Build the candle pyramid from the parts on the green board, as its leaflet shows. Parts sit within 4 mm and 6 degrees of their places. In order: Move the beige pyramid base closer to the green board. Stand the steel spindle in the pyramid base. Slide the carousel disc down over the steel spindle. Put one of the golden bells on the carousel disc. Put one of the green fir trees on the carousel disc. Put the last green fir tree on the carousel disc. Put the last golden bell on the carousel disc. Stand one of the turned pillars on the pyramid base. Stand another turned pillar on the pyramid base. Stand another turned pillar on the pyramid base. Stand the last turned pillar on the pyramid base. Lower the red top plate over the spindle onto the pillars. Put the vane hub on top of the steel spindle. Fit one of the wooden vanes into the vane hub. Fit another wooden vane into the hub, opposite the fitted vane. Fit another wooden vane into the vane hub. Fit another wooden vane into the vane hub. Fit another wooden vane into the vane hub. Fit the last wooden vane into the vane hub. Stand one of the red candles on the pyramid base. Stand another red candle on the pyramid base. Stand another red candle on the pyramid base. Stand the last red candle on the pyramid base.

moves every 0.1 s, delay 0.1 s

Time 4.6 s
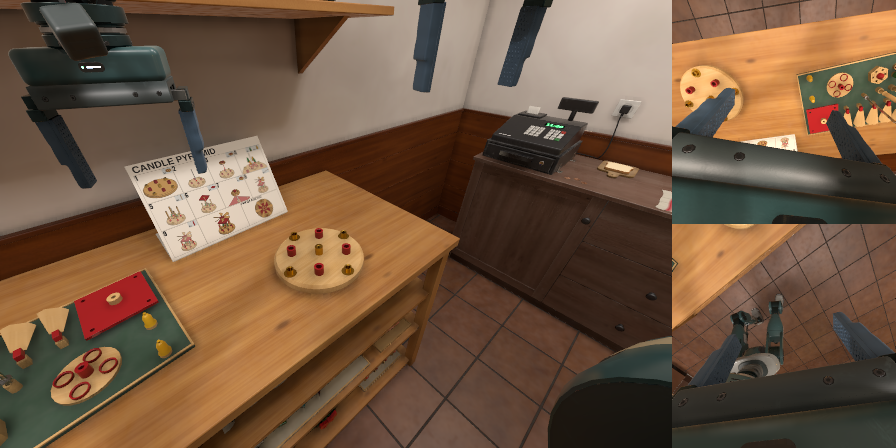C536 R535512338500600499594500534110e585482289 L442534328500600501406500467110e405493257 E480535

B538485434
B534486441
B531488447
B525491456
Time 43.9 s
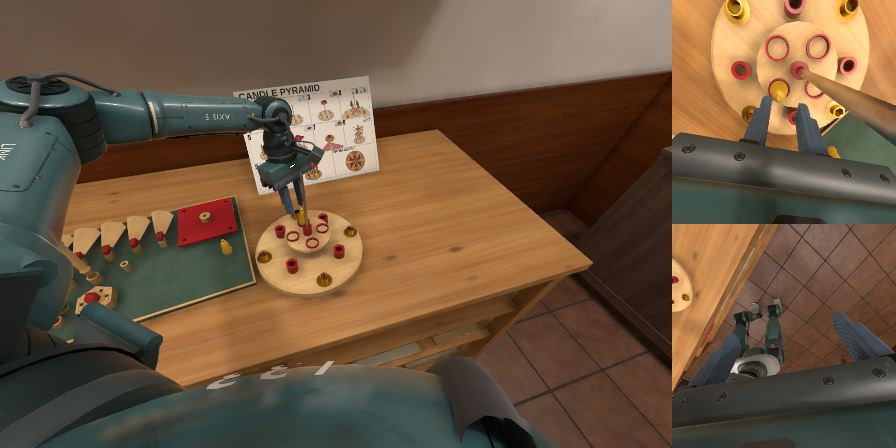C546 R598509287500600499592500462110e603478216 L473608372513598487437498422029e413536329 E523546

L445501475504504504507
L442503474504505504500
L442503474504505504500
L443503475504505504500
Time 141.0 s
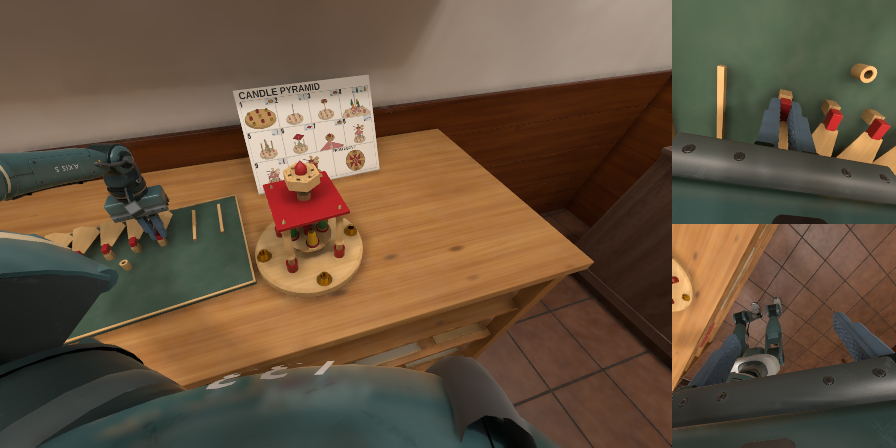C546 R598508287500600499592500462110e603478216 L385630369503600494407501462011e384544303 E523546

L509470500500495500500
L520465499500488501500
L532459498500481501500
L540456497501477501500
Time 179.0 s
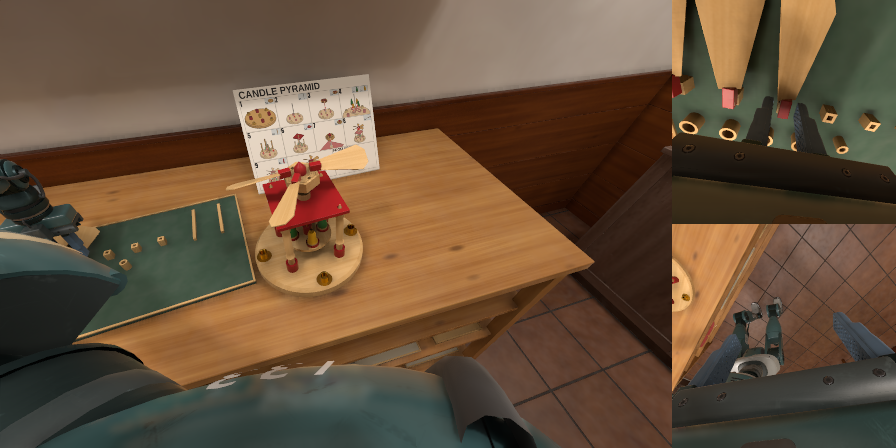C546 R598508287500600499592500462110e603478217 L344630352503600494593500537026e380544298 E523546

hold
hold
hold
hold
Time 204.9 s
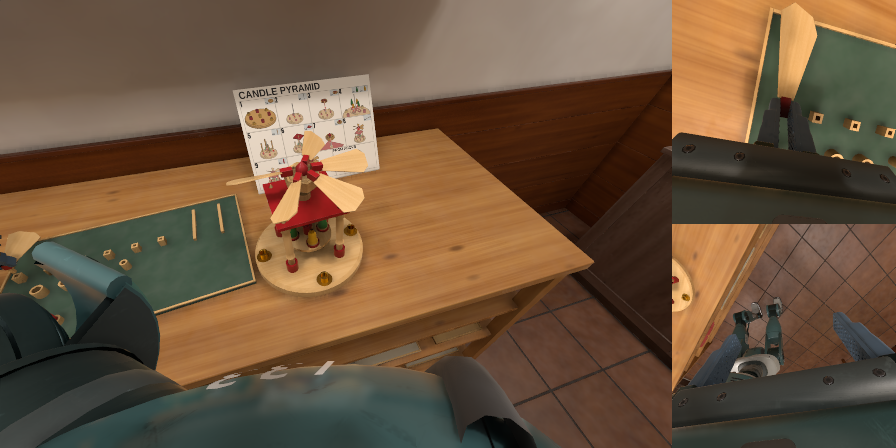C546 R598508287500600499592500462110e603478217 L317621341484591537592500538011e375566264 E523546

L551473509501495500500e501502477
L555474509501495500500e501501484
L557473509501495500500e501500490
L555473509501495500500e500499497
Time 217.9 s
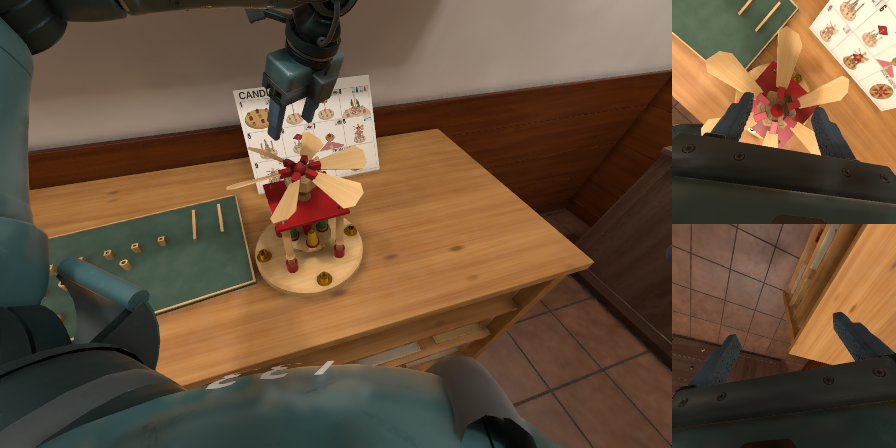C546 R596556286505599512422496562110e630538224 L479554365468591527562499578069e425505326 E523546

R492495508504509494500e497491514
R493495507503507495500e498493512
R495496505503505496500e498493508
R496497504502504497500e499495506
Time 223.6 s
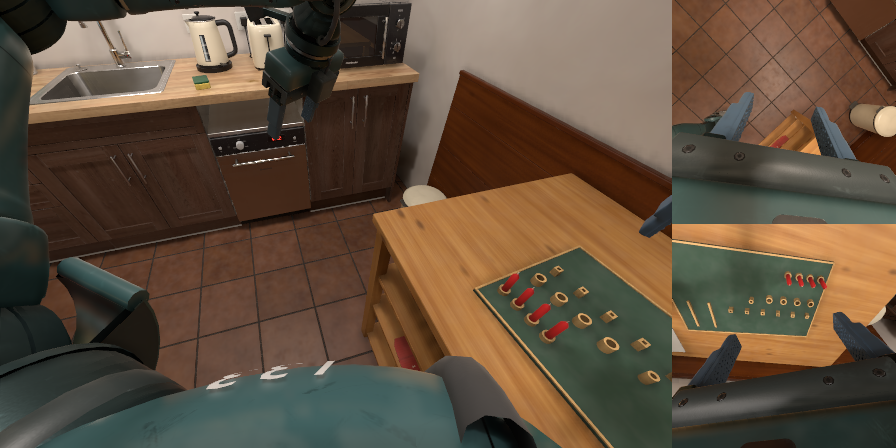C546 R591553290520597517433500574110e628531233 L479554365468591527562499578069e425505326 E523546

E498500
E482500
E453500
E419500
E389500
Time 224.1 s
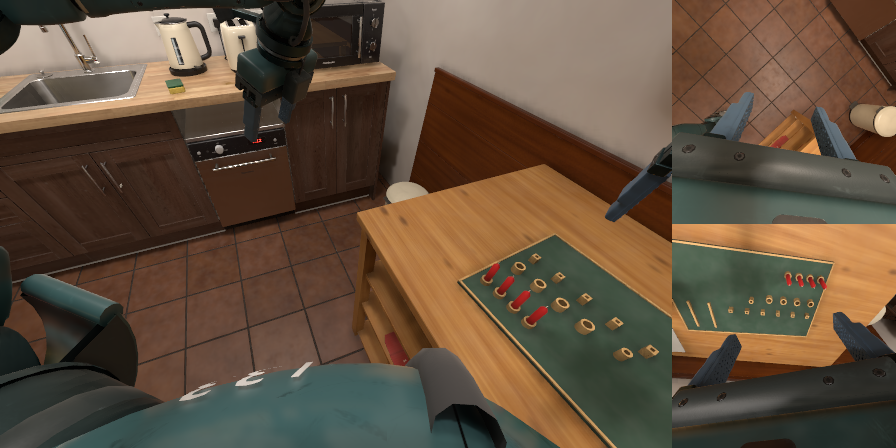C546 R584553301517597519425500566110e628531248 L464554362465591523553499585069e415505317 E516546

E371500
E364500
E372500
E392500
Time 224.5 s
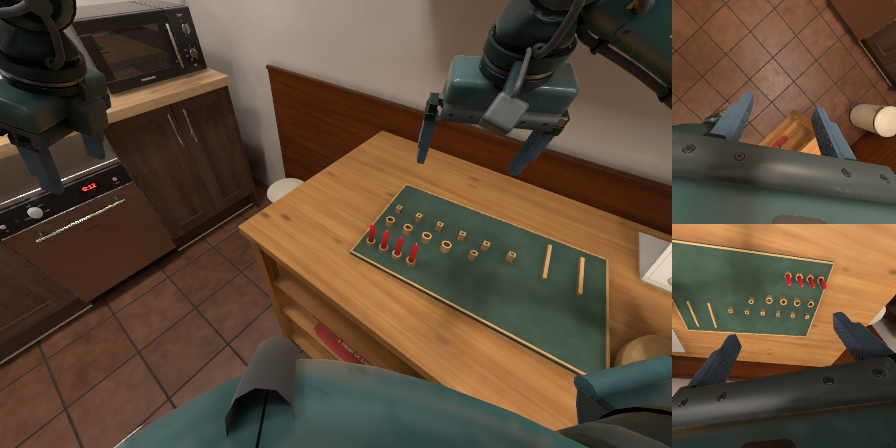C546 R536553335505597526401500517110e600531313 L401554325459591501501499600069e383505261 E485546

E425500
hold
hold
hold
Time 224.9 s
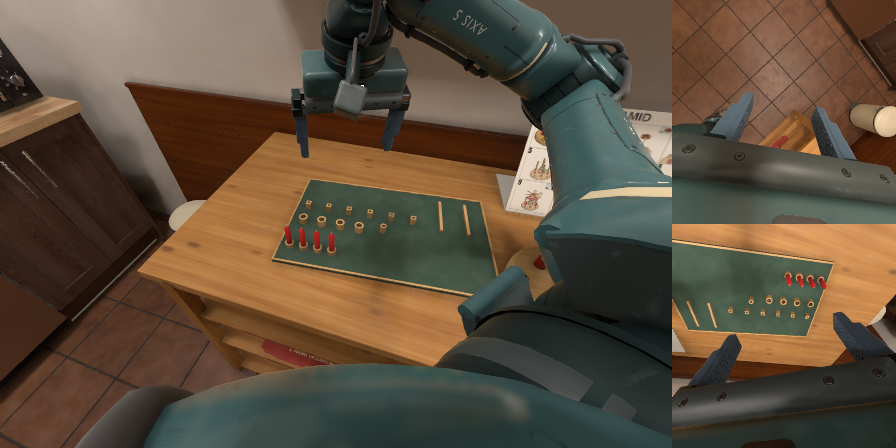C546 R501553342496597526401500485110e570531341 L377554289460591488469499595069e380505223 E466546

hold
hold
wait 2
R499510502504501500460e503500499
R497522504509503501460e506497497
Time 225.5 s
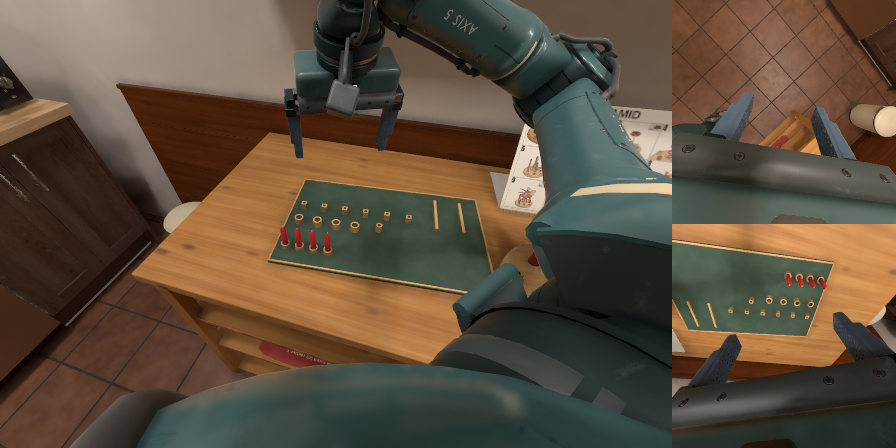C546 R500553342496596527401500484110e569531342 L376554288460591488468499595069e380505221 E466546

R495535507515505501460e505499498
R494545509520507501460e497508502
R493552510522508501460e486519506
R492554509523507501460e478522509
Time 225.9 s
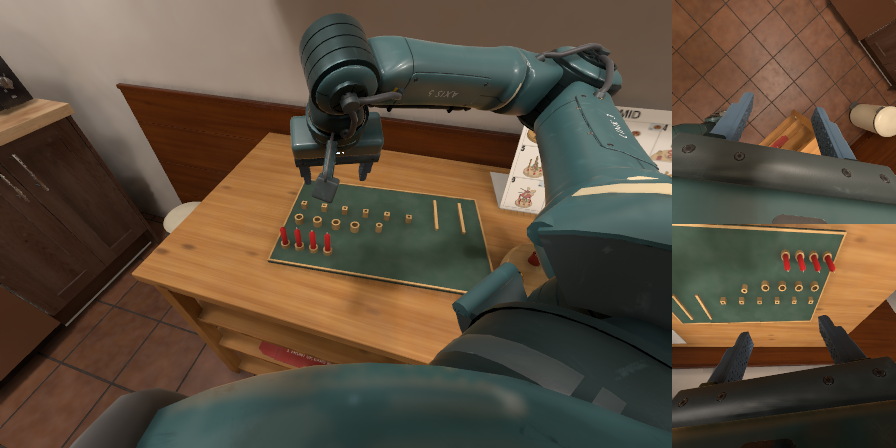C546 R498571345499587550400502493074e569532342 L376554288460591488468499595069e380505222 E466546

R492554508524507501460e467516509 Le500500500
R492553508524508501466e455508510 Le500500500
R493553509524508500500e441507508 Le500500500
R494553509524508499500e433513503
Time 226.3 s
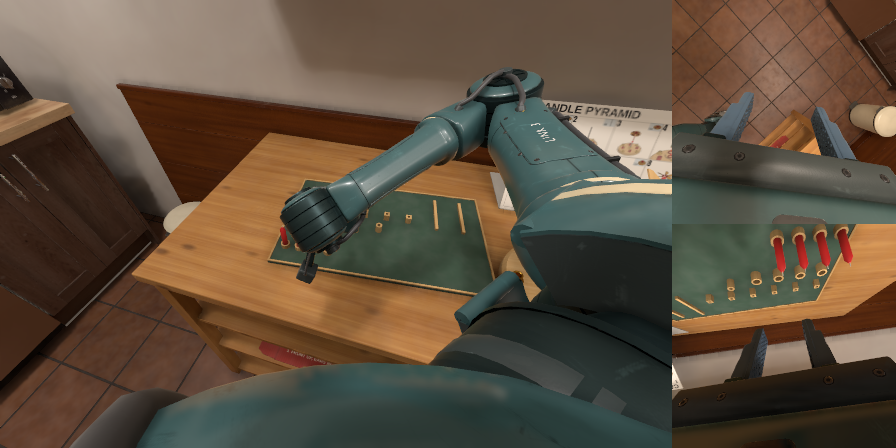C546 R494595349506564577400502506038e555540346 L376554288460591488468499595069e380505221 E466546

R494550507523507498500e432522496
R495544505520506498500e434520489
R496533504515505499500e444513486
R497520503509504500500e464508488
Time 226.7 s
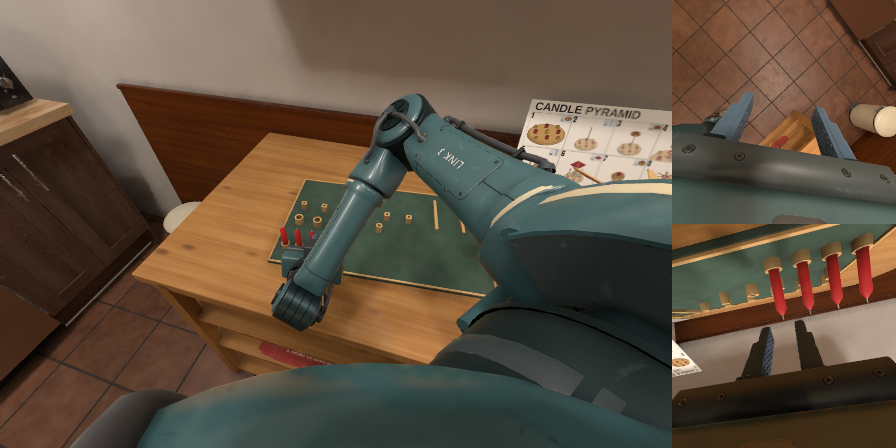C546 R492616352516535592401501517027e525547344 L376554288460591488468499595069e380505221 E466546

R499510501504502500500e482504493
Re496502498
hold
hold
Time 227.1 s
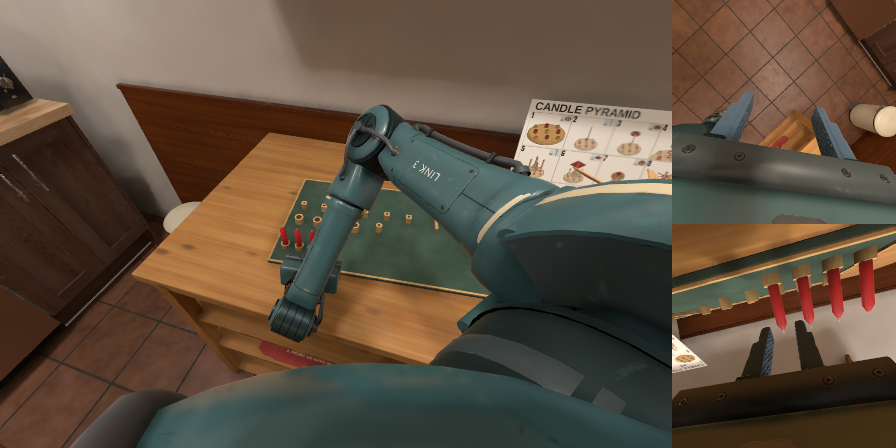C546 R491620353519529594402500519027e515550341 L376554288460591488468499595069e380505221 E466546

R503506508
R506511516
R507511520
R505507519
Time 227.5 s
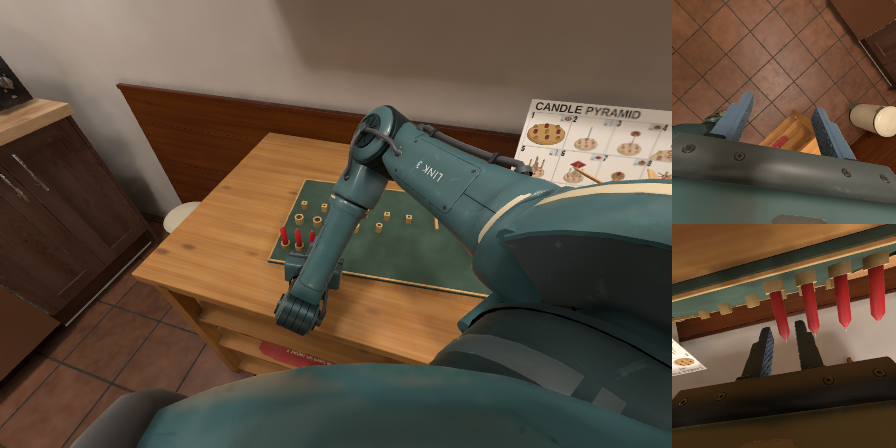C546 R493623357519529594402500519027e517550341 L376554288460591488468499595069e380505221 E466546

R502503512
R500501504
hold
R500500500500500500483
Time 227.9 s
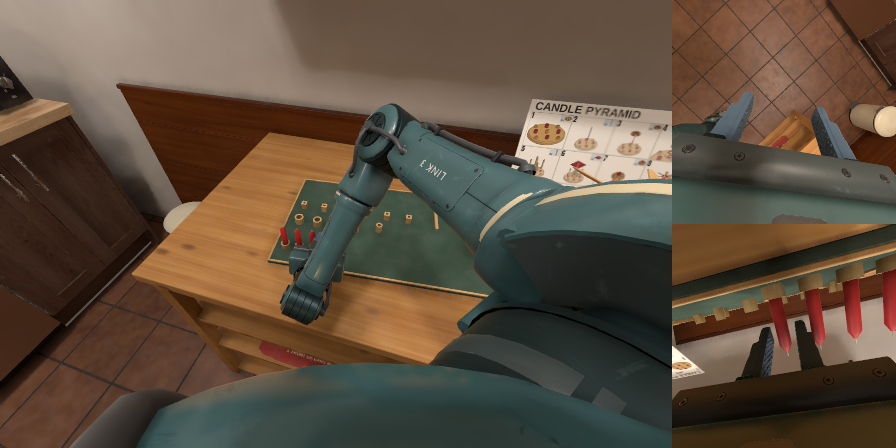C546 R494624361519529594402500519027e519550342 L376554288460591488468499595069e380505221 E466546

hold
hold
hold
hold
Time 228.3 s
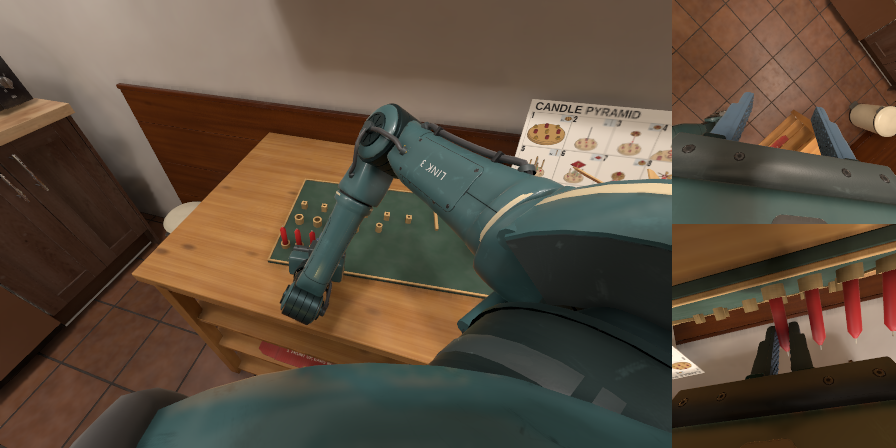C546 R494624361519529594402500519013e519550342 L376554288460591488468499595069e380505221 E466546

hold
R500490500500500500497
R503481501500501500497
R518481502500507500506
R536484503500515500500e520490506
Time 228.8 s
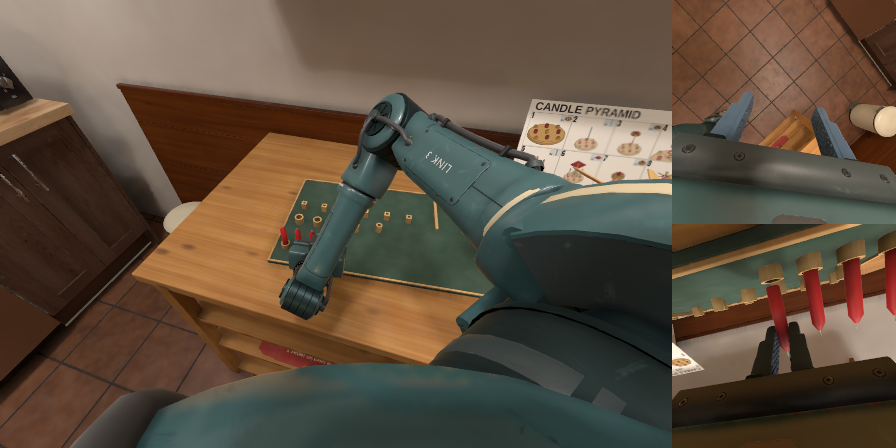C546 R495619362520529593402500521013e521547343 L376554288460591488468499595069e380505221 E466546

R554489505500523500500e529493507
R565492505501527500500e535497506
R570494504501529500500e540496505
R570494503500530500500e540491503
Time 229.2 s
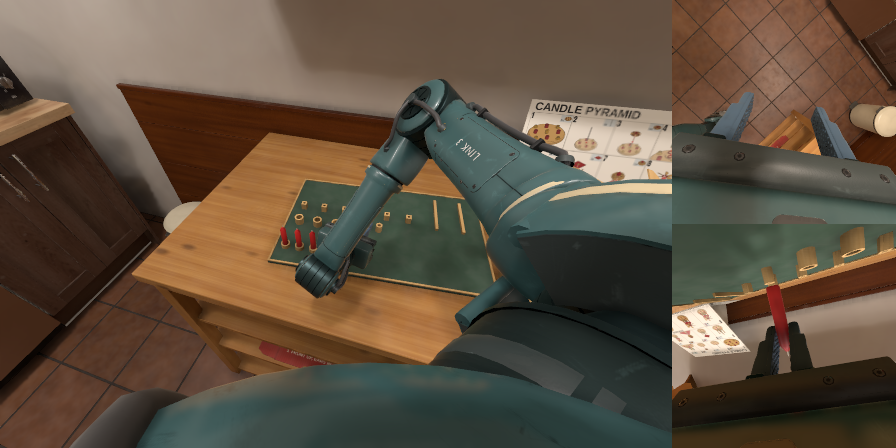C546 R520614363551529581416500554013e533543346 L376554288460591488468499595069e380505221 E466546

R569494503500530500500
R569494502500530500500
R567493502500529500500
R567493502500529499500
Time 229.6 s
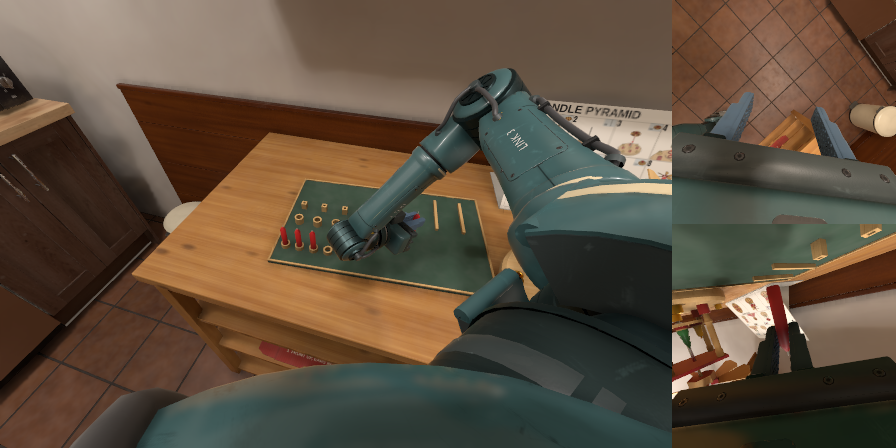C546 R551612365582529550448500586013e553540346 L376554288460591488468499595069e380505221 E466546

R565494501500529499500
R564494501500529500500
R564494501501529500500e540504482 Le500500500
R563494500501528500500e534507483
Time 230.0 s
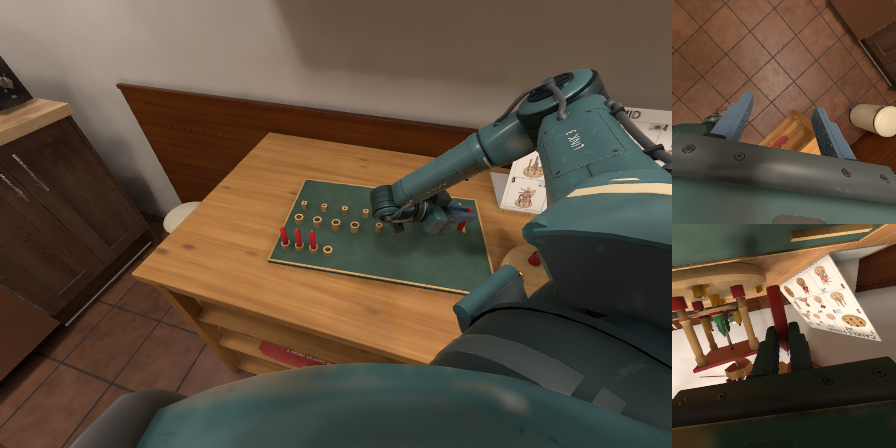C546 R580609365595529509491500600013e573539340 L376554288460591488468499595069e380505221 E466546

R563494500500528499500e527508484
R562494500500529500500
R561496497500528500500
R560499495500526500500
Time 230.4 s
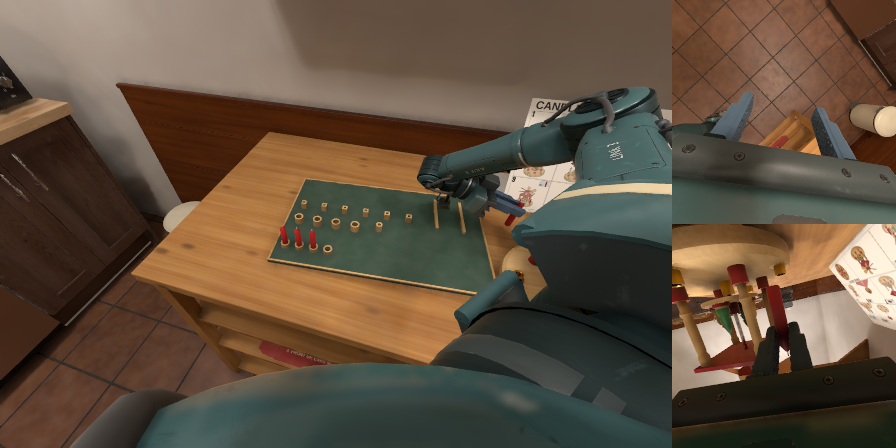C546 R608606365590528466536500593013e585541334 L376553288460591488468499595069e380505221 E466546

R555504490500522499500
R549508486500519499500
R535510486500512500500
R520510489501506500500
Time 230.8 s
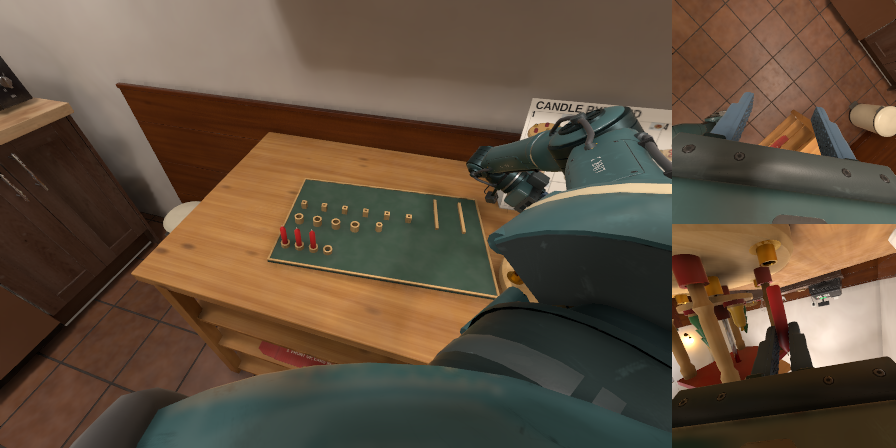C546 R631608360574528438565499576013e585547333 L376553288460591488468499595069e380505221 E466546

R509506494
hold
hold
hold
hold
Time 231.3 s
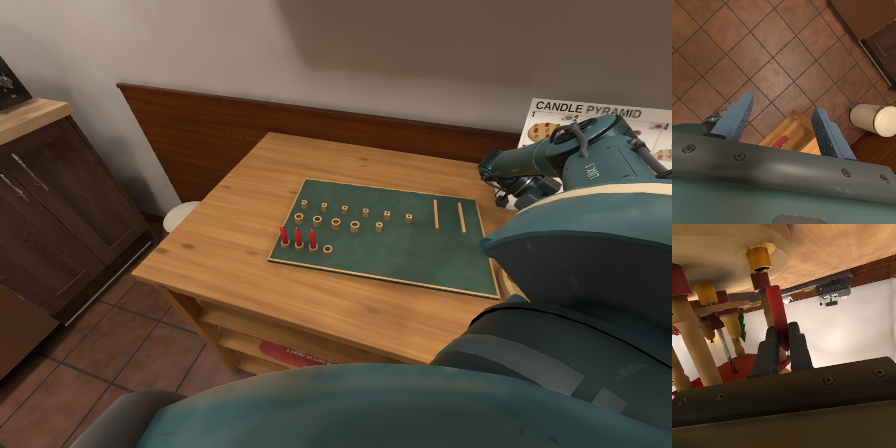C546 R635610357572528436567499574013e585550333 L376553288460591488468499595069e380505221 E466546

R498502500499500501500
R497504500
R496505500500500501500
R497506500500500501500
R498506500500500501500
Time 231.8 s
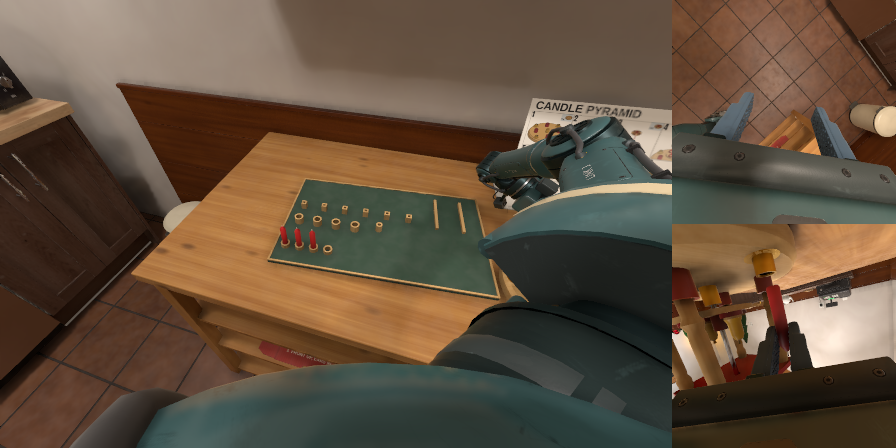C546 R634611357571529436567500574013e584550333 L376553288460591488468499595069e380505221 E466546

R499505500
R500505500
R500506500
R500506500
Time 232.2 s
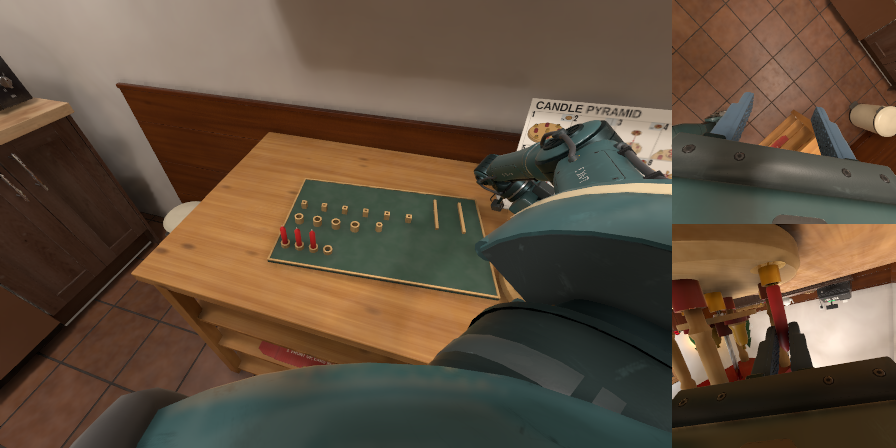C546 R633613357571529436567501574013e583552334 L376553288460591488468499595069e380505221 E466546

R500507500
R500500500
hold
hold
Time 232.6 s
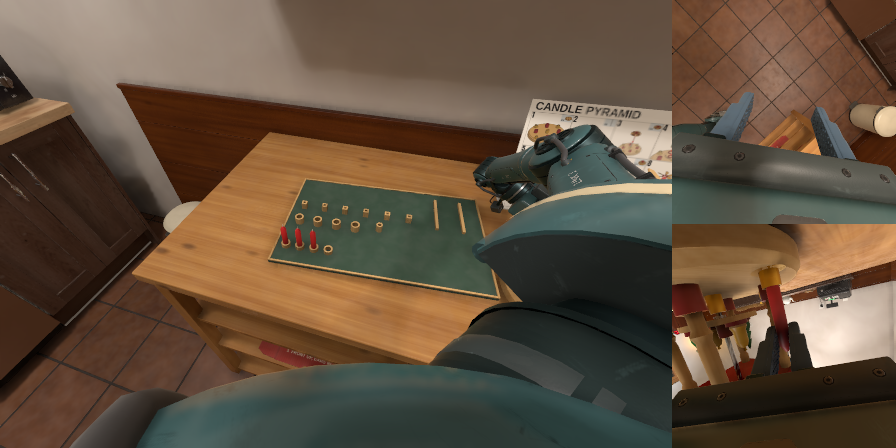C546 R633614357571529436567500574013e583553334 L376553288460591488468499595069e380505222 E466546

R500500500
hold
hold
hold
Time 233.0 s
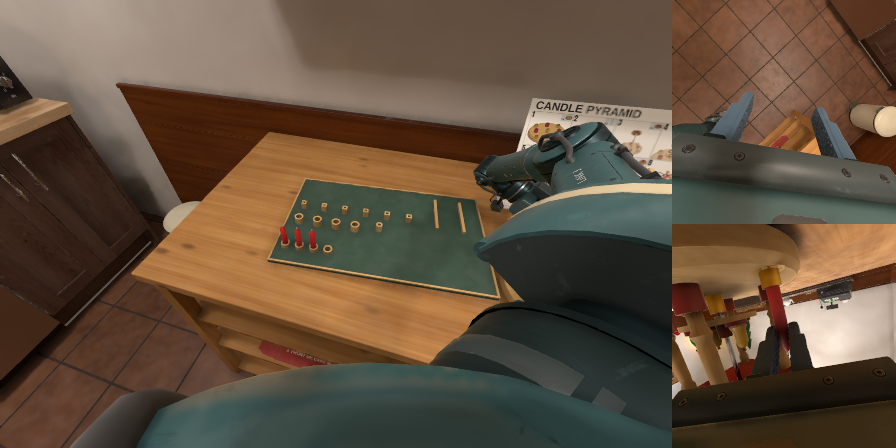C546 R633614357571529436567501574013e583553334 L376553288460591488468499595069e380505221 E466546

R500501500
R500502500
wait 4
R501502500
R500502499
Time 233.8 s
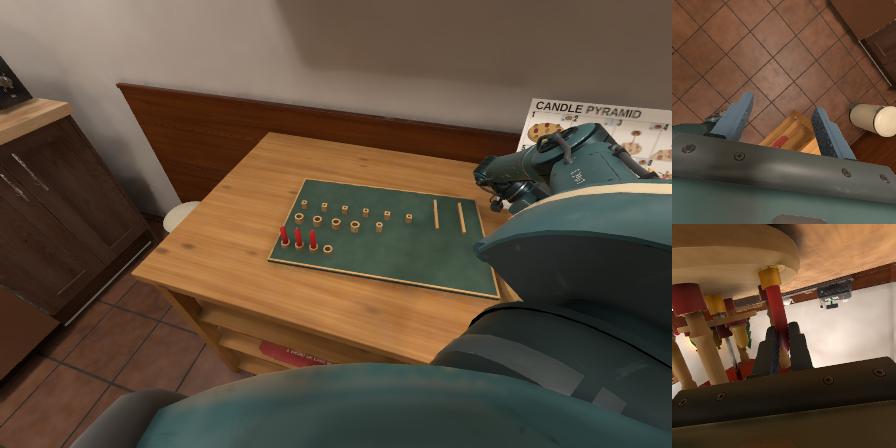C546 R634614357571529436567500574013e583553334 L376553288460591488468499595069e380505222 E466546

hold
R499502500
R499502501
R500501501
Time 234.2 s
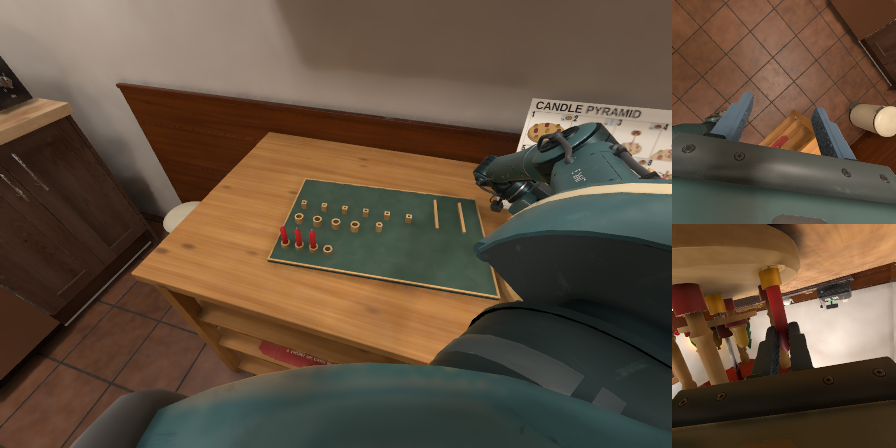C546 R633614357571529436567500574013e583553334 L376553288460591488468499595069e380505222 E466546

R500502501
R501502502
hold
R501502500
